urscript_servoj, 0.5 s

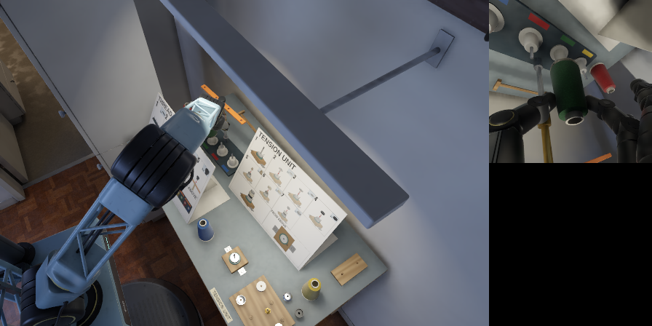R joints 7 41 49 107 -16 19 -92, 656 460 998, 15 54 -83, -71 64 29, 36, tips 0 -31 175, 30 95 176, 0 28 177, -30 95 176. Torso joints 491. Base. Camera 419 -375 1982, 23 51 -83, 90 -44 -2
servoj([0.1238, 0.7128, 0.8581, 1.8642, -0.2874, 0.3341, -1.5994])
rq_move(194)
set_thumb([0.000, -0.031, 0.175])
set_index([0.030, 0.095, 0.176])
set_middle([0.000, 0.028, 0.177])
set_ring([-0.030, 0.095, 0.176])
set_torso([0.491])
set_base([0.000, 0.000, 0.0000])

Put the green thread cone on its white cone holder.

servoj([0.0758, 0.6996, 0.8153, 1.8812, -0.3016, 0.2736, -1.5696])
rq_move(218)
set_thumb([0.000, -0.011, 0.168])
set_index([0.030, 0.094, 0.176])
set_middle([0.000, -0.001, 0.166])
set_ring([-0.030, 0.096, 0.176])
set_base([0.000, 0.000, -0.0001])
